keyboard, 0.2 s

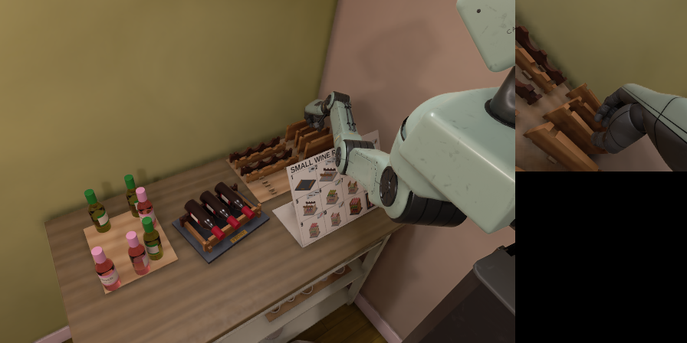R 305 879 1202, 26 94 24, -55 -6 83, 21, tips 19 36 149, 31 76 150, 8 76 150, -13 48 80. Base. Camera 1012, 4 70 72, 100 -6 0

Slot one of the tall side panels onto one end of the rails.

> f15 s2 x2 thumb 0 3 0 index 0 -1 0 middle 0 -1 0
